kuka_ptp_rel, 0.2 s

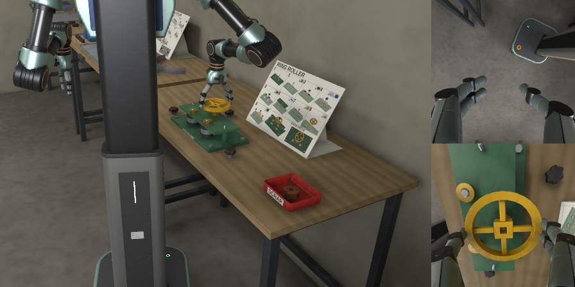R joints -39 42 128 32 -82 92, 229 -335 987, 0 1 -100, 38 -93 -1, 120, tips 0 -69 146, 12 68 147, -12 68 147. L joints -23 16 133 15 -109 30, 283 271 1041, 0 0 -100, -95 -33 0, 55, tips 0 37 145, 12 -35 147, -12 -36 147. Torso joints 945. Base. Camera -1536 -80 1687, 88 -13 -45, -13 -99 3

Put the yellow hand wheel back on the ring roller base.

R: PTP_REL {A1 0.67, A2 -2.31, A3 -1.76, A4 -1.26, A5 0.16, A6 -2.17}
R: GRIP(104.9)
L: GRIP(56.3)
